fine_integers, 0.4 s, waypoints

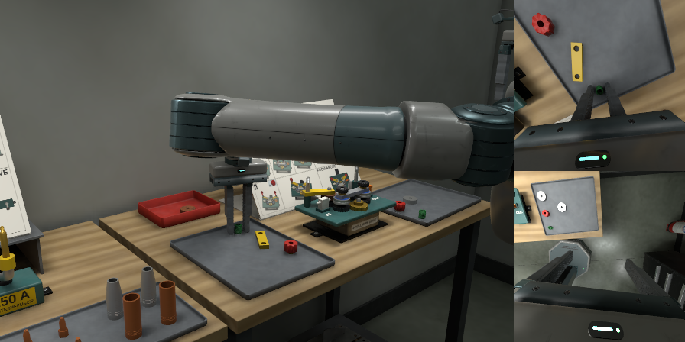R 433 -349 321, 0 0 -100, 0 -100 0, 128. L 586 402 18, 0 0 -100, 14 99 0, 29. Base. Camera -433 881 499, 85 -44 -29, -46 -89 1
43338,-34890,32094,-31414,-4,36,12800,58589,40250,1806,-2246,-31307,-21,2862,0,0,0

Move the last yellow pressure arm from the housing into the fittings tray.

43333,-34890,32099,-31413,-15,19,12800,58050,37953,7211,-6396,-30758,16,2862,-4,-5,2
